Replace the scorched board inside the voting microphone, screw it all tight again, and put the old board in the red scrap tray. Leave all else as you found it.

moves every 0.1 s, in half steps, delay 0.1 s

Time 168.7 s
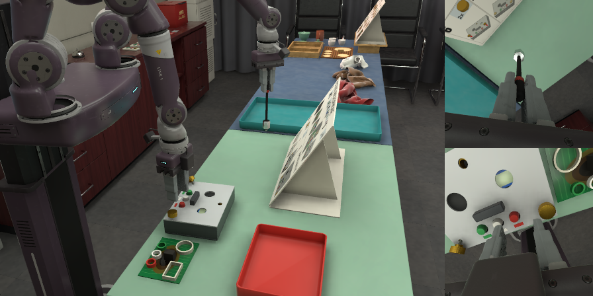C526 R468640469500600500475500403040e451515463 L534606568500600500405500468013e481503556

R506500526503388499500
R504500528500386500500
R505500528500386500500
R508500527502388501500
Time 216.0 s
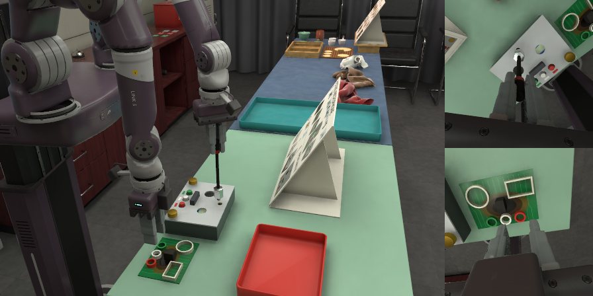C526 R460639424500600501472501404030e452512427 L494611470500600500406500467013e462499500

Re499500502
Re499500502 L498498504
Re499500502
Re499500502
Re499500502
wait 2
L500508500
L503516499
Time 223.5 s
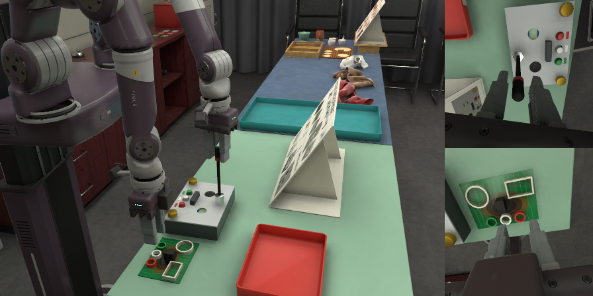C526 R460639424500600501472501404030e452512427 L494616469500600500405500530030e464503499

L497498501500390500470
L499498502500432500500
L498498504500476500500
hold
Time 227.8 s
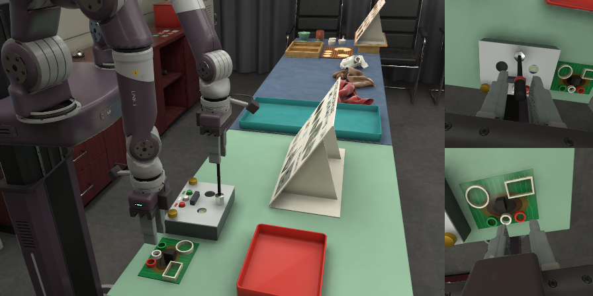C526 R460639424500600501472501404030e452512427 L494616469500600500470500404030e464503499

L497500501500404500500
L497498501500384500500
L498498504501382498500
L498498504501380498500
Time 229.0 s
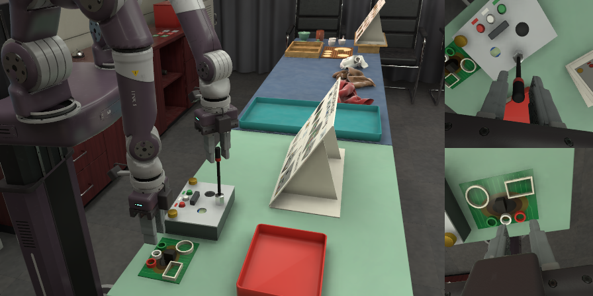C526 R460639424500600501472501404030e452512427 L494616469500600500576500565030e464503499

L499498502500382500500
L498498504500380500500
L498498504500380500500
L499498502500382500500
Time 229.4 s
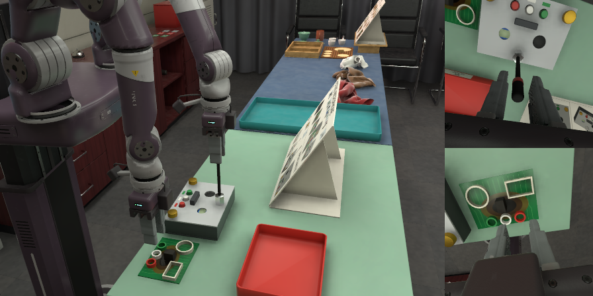C526 R460639424500600501472501404030e452512427 L494616470499600501496499600030e464503499

L497500501500380500500
L497500501501380498500
L499498502501382498500
L499498502498382499500
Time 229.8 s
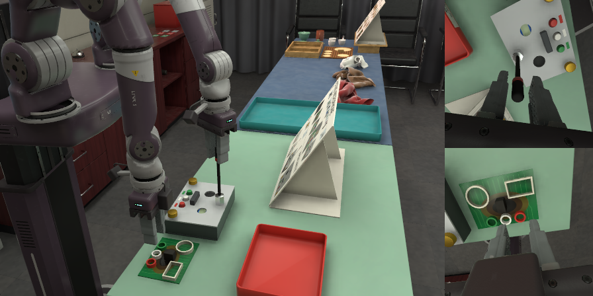C526 R460639424500600501472501404030e452512427 L494616469500600501420499560030e464503499

L498498504498380499500
L497498503500380500500
L497498501500388500470
L499498502501430498500
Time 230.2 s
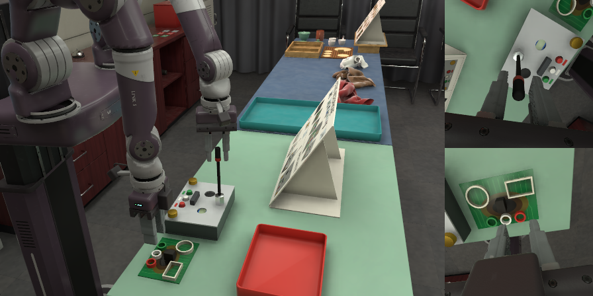C526 R460639424500600501472501404030e452512427 L494616469499600500403499477021e464503499

hold
hold
L497498503500508500500
L497498503500550500500
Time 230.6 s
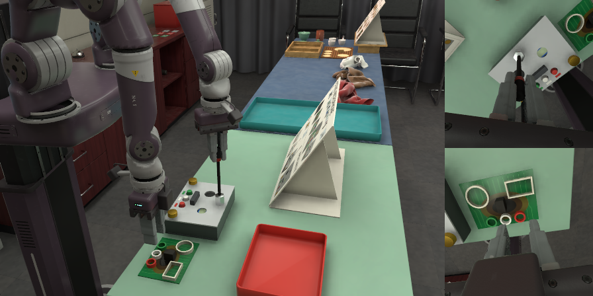C526 R460639424500600501472501404030e452512427 L494616469500600500405500468013e464503499

L497498503500596500500
L497498503500616500500
L497498503500618500500
L497498503500618500500
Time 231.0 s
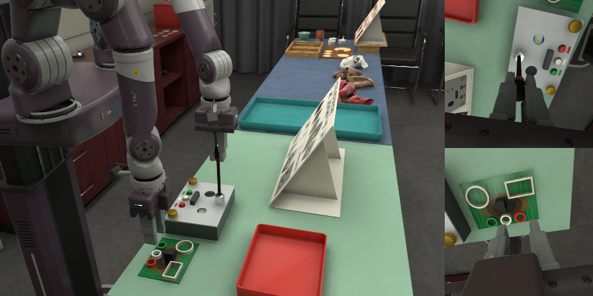C526 R460639424500600501472501404030e452512427 L494616469500600500411500545013e463503499

L497498503500620500500
L497498503499620502500
L497498503499620502500
L494498504500618500500
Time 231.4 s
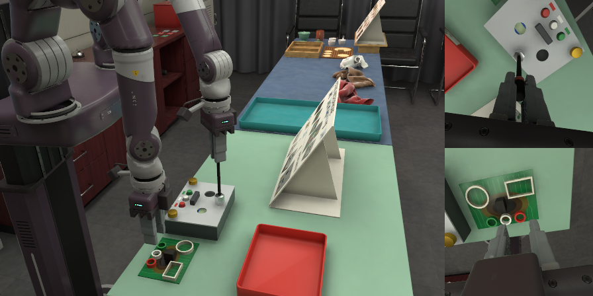C526 R460639424500600501472501404030e452512427 L494616469500600500480500598013e464503499

L494498504500618500500
L496498505502620501500
L496500505501620503500
L496500505502620501500
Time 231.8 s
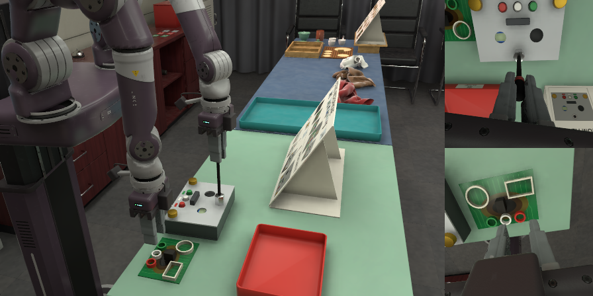C526 R460639424500600501472501404030e452512427 L494616469500600500564500577013e464503499

L495498507500618500500
L495498507500618500500
L496498505502620501500
L496498505502620501500
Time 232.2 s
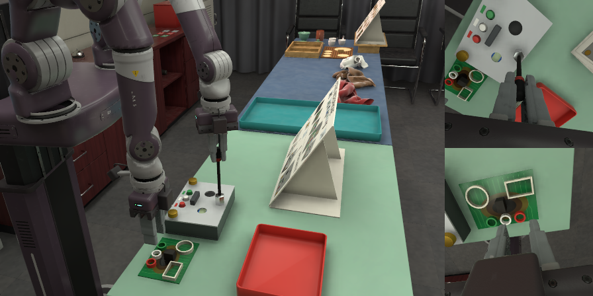C526 R460639424500600501472501404030e452512427 L494616469500600500600500499013e463503499

L496498505500620500500
L496498505500618500500
L498498506500618500500
L498498506500618500500
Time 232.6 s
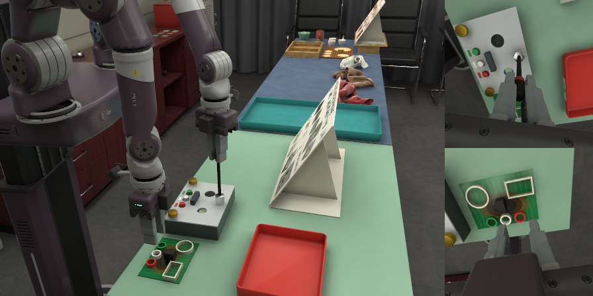C526 R460639424500600501472501404030e452512427 L494616469500600500562500421013e463503499

L498498506500620500500
L498498506500620500500
L498498504500610500500
L498498504500568500500
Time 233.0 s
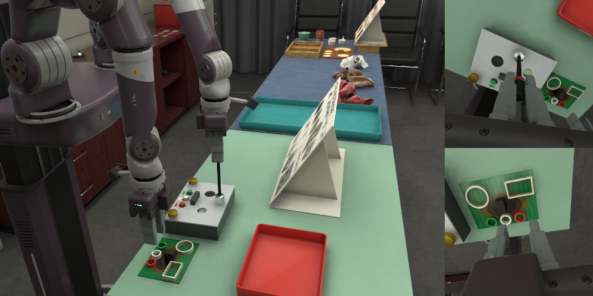C526 R460639424500600501472501404030e452512427 L494616469500600500479500402013e464503499

L498498504500526500500
hold
hold
L498498504500498500517
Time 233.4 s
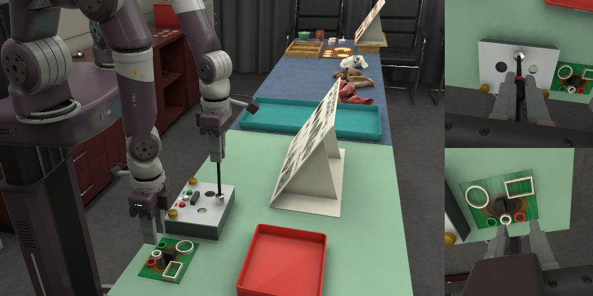C526 R460639424500600501472501404030e452512427 L494616469500600500468500405013e464503499

hold
L498498504500500500500
L497498501
L497498501500492500500
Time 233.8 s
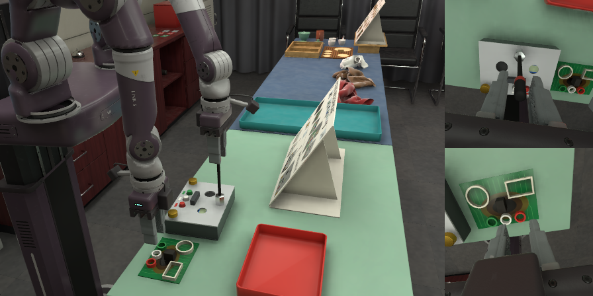C526 R460639424500600501472501404030e452512427 L494616470500600500468500405030e464503499

L497498501500450500500
L499500502500406500500
L499500502500384500500
L499498502500382500500
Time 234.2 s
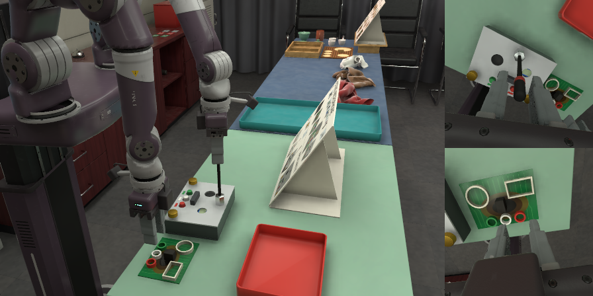C526 R460639424500600501472501404030e452512427 L494617469500600500526500403030e464503499

L499498502500380500500
L497498503500380500500
L497498503500382500500
L499498502502382501500
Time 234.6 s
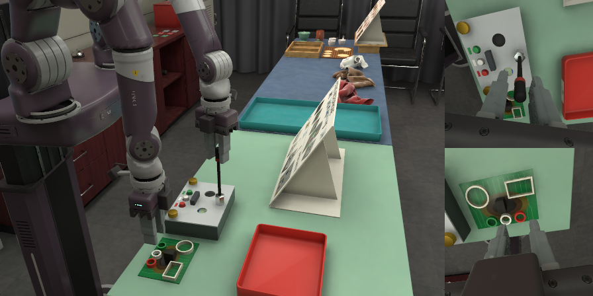C526 R460639424500600501472501404030e452512427 L494616469500600500592500460030e464503499

L499498502502380501500
L499498502501380498500
L497498501501380498500
L497498503500382500500
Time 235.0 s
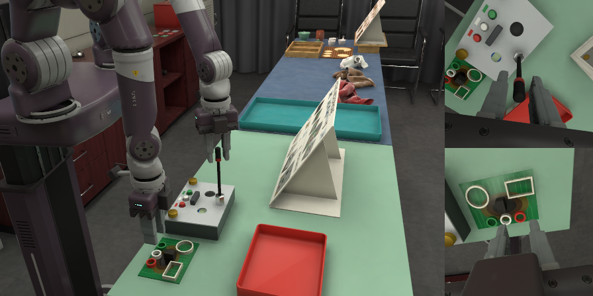C526 R460639424500600501472501404030e452512427 L494616469500600501588500547030e463503499

L498498504500382500500
L499498502500380500500
L499498502500380500500
L499498502500382500500
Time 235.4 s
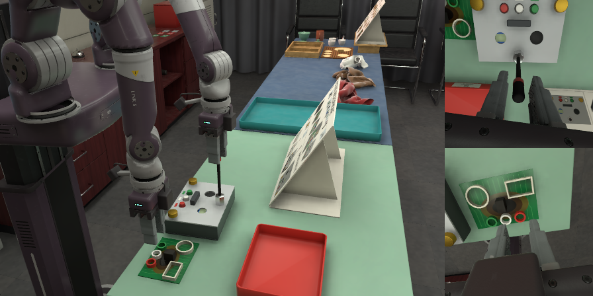C526 R460639424500600501472501404030e452512427 L494616469499600501519499598030e464503499

L497498501500382500500
L497498503501382498500
L498498504501380498500
L499498502498380499500
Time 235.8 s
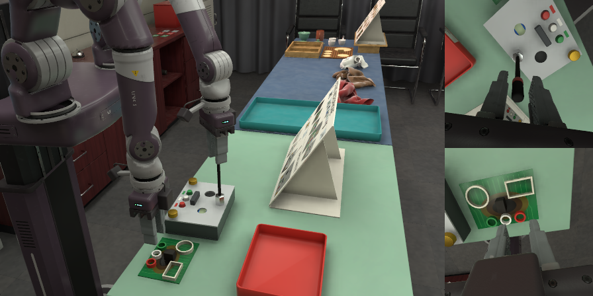C526 R460639424500600501472501404030e452512427 L494616469500600501435499576030e464503499

L499498502498382499500
L497500501500390500470
L497500501500430500500
L499498502501474498500
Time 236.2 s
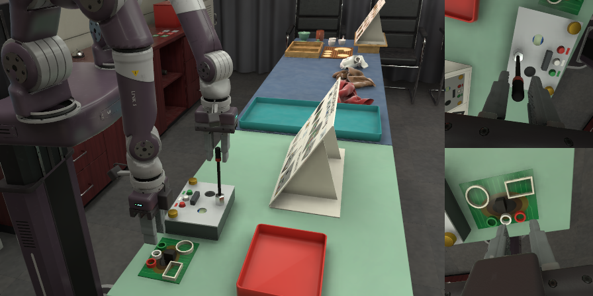C526 R460639424500600501472501404030e452512427 L494617469499600500401499512013e464503499

hold
L497498503500510500500
L497498503500552500500
L497498503500594500500
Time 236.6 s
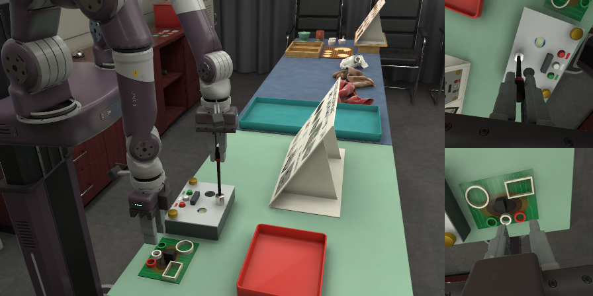C526 R460639424500600501472501404030e452512427 L494617469500600500403500526013e464503499

L497498503500614500500
L497498503500620500500
L497498503500620500500
L497498503499620502500
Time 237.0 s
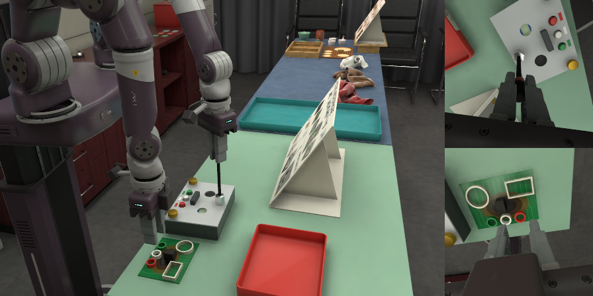C526 R460639424500600501472501404030e452512427 L494617469500600500458500591013e464503499

L496498505499620502500
L496498505500620500500
L496498505500618500500
L497498503500618500500
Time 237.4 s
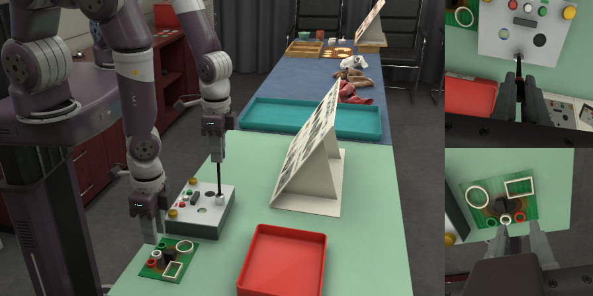C526 R460639424500600501472501404030e452512427 L494617469500600500545500589013e464503499

L497498503500618500500
L496498505500620500500
L496498505500620500500
L496498505502620501500
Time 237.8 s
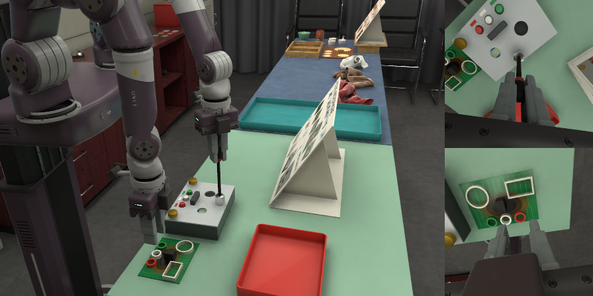C526 R460639424500600501472501404030e452512427 L494617469500600500598500521013e464503499

L496498505502618501500
L496498505500618500500
L497498503500620500500
L495498502500622500500
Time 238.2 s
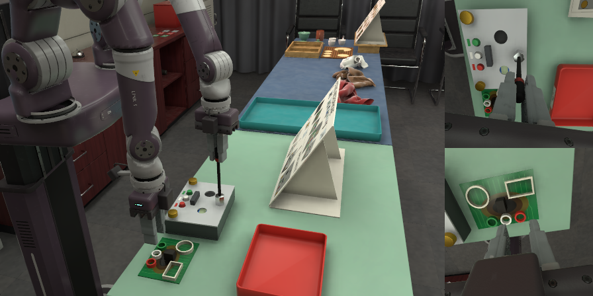C526 R460639424500600501472501404030e452512427 L494617469500600500578500438014e464503499

L495498502500622500500
L496498505500622500500
L496498505501620503500
L497500503502612501500
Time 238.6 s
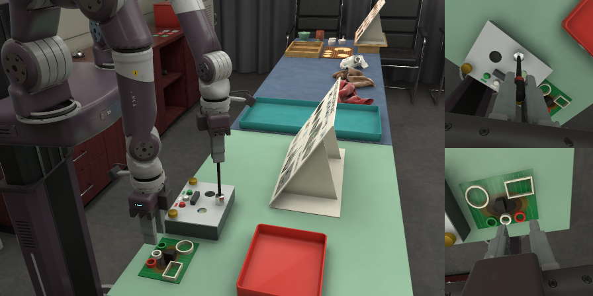C526 R460639424500600501472501404030e452512427 L494617469500600500500500400014e464503499

L498500504500572500500
hold
hold
hold
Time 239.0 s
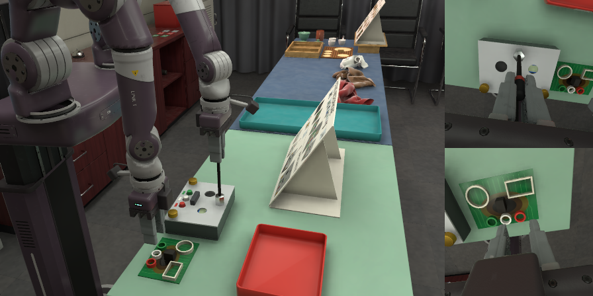C526 R460639424500600501472501404030e452512427 L494617469500600500469500405013e464503499

L499500502500502500526
hold
hold
hold
hold
